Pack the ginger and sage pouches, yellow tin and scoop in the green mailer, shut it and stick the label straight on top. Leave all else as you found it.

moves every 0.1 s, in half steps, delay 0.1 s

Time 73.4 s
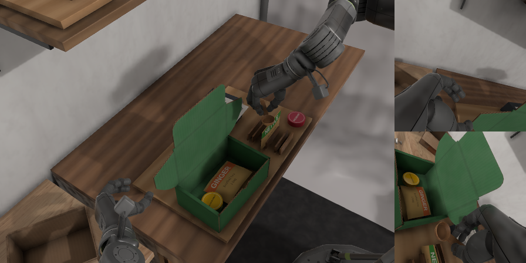C545 R526659431500598521400500500007t515534624i524555626m506556625r490543556l478541551e592619491 L452656370541547578589500454042t515482624i524425625m506424625r490460566l479461560e525654291

R429530427500540500500e389516391
R426532430500540500500
R430536434501536501500
R446554447500528503500
R464570465500520503500
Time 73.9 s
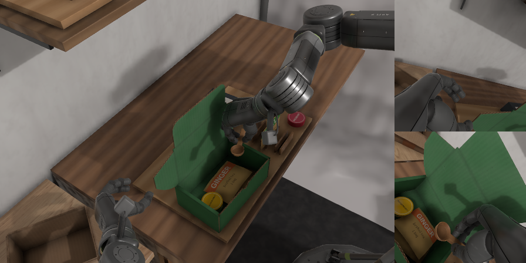C545 R508666412508598520406501534007t515534624i524555626m506556625r490543556l478541551e567624466 L452656370541547578589500454042t515482624i524425625m506424625r490460566l479461560e525653291

R484582485
R497580497e498532473
R504574501e501526482
R504564501500500500500
R504552501
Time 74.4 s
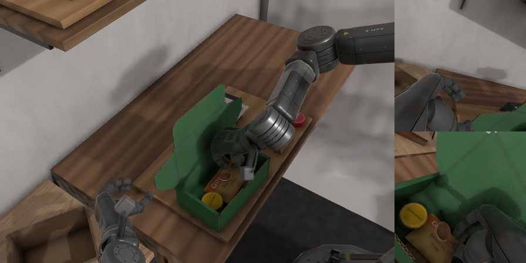C545 R503684408509598519409500542007t515534624i524555626m506556625r490543556l478541551e565633457 L452656370541547578589500454042t515482624i524425625m506424625r490460566l479461560e525653291

R501540501
R503524503
R504510501
hold
hold
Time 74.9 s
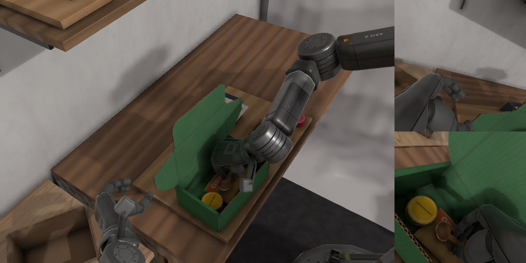C545 R503692408509598519409500542007t515534624i524555626m506556625r490543556l478541551e566637456 L452656370541547578589500454042t515482624i524425625m506424625r490460566l479461560e525653291

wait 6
Rt501509498i499494498m499495498 L510500510
R503496500t500503499i500498499m500498499 L517502520
R503482500t500499500i500501500m500501500 L523502525
R503464500i500502500m500502500 L521502524
R507438499t500499500i500502500m500502500 L513500515500502500500
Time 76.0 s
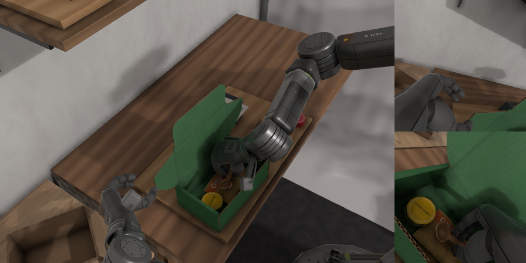C545 R503690408509598519409500542010t515532624i524556626m506557625r490543556l478541551e566636456 L455656374541547578589500453042t515482624i524425625m506424625r490460566l479461560e526654291

R511418497499500501500t500498500i500502500m500502500e483460500 L507500507
R518404504492502506500t500495500i500507500m500507500r500499501l500499501e490456516 L504500501500500500500
R528402514486506511500t500490500i500513500m500512500r500499502l500499504
R538414526479508516500t500487500i500516500m500515500r500498506l500499503
R541430535475510520500t500491500r500499504l501499506 L504498501
